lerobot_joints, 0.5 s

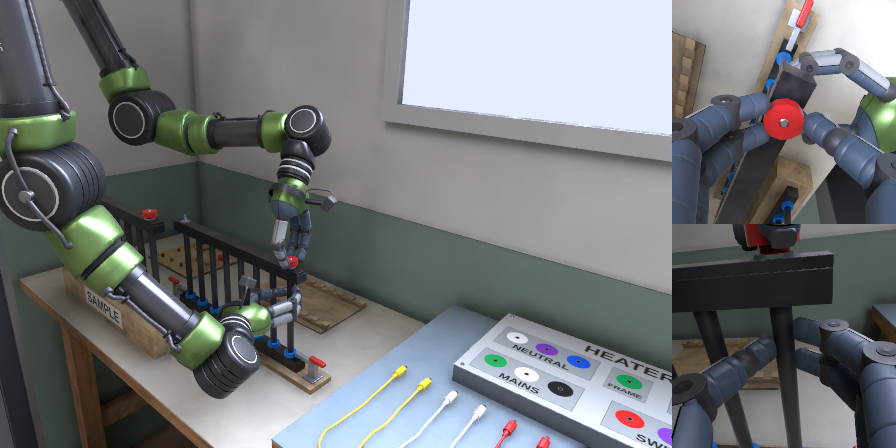R joints 22 -2 48 85 -95 -45, 448 -124 175, 82 57 0, 57 -82 0, 8, tips 0 -12 145, 12 13 146, -12 12 145. L joints -35 20 76 40 -100 88, 454 -121 252, 0 1 -100, -68 -73 -1, 22, tips 0 22 144, 12 -18 146, -12 -16 146. Torso joints 836. Base. Camera 233 -933 619, 34 88 -34, 94 -34 3
{"right_j1.pos": 21.5, "right_j2.pos": -2.2, "right_j3.pos": 47.7, "right_j4.pos": 85.5, "right_j5.pos": -94.7, "right_j6.pos": -44.9, "right_grip.pos": 6, "right_thumb_x.pos": 0.0, "right_thumb_y.pos": -12.2, "right_thumb_z.pos": 144.7, "right_index_x.pos": 11.5, "right_index_y.pos": 12.6, "right_index_z.pos": 145.6, "right_middle_x.pos": -11.5, "right_middle_y.pos": 12.5, "right_middle_z.pos": 145.4, "left_j1.pos": -34.7, "left_j2.pos": 20.2, "left_j3.pos": 75.6, "left_j4.pos": 39.8, "left_j5.pos": -99.6, "left_j6.pos": 87.6, "left_grip.pos": 17, "left_thumb_x.pos": 0.0, "left_thumb_y.pos": 21.5, "left_thumb_z.pos": 144.5, "left_index_x.pos": 11.5, "left_index_y.pos": -18.0, "left_index_z.pos": 146.3, "left_middle_x.pos": -11.5, "left_middle_y.pos": -16.4, "left_middle_z.pos": 146.4, "t1.pos": 836.3, "forward.pos": 0.0, "left.pos": 0.0, "turn_left.pos": 0.0}

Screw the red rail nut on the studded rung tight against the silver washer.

{"right_j1.pos": 21.4, "right_j2.pos": -2.0, "right_j3.pos": 47.4, "right_j4.pos": 85.5, "right_j5.pos": -94.6, "right_j6.pos": -44.9, "right_grip.pos": 0, "right_thumb_x.pos": 0.0, "right_thumb_y.pos": 9.6, "right_thumb_z.pos": 133.2, "right_index_x.pos": 11.5, "right_index_y.pos": -4.6, "right_index_z.pos": 137.7, "right_middle_x.pos": -11.5, "right_middle_y.pos": -6.5, "right_middle_z.pos": 136.4, "left_j1.pos": -38.7, "left_j2.pos": 9.0, "left_j3.pos": 91.0, "left_j4.pos": 19.1, "left_j5.pos": -64.5, "left_j6.pos": 150.2, "left_grip.pos": 18, "left_thumb_x.pos": 0.0, "left_thumb_y.pos": 20.7, "left_thumb_z.pos": 144.0, "left_index_x.pos": 11.5, "left_index_y.pos": -20.6, "left_index_z.pos": 146.3, "left_middle_x.pos": -11.5, "left_middle_y.pos": -19.0, "left_middle_z.pos": 145.6, "t1.pos": 836.1, "forward.pos": 0.0, "left.pos": -0.1, "turn_left.pos": 0.0}
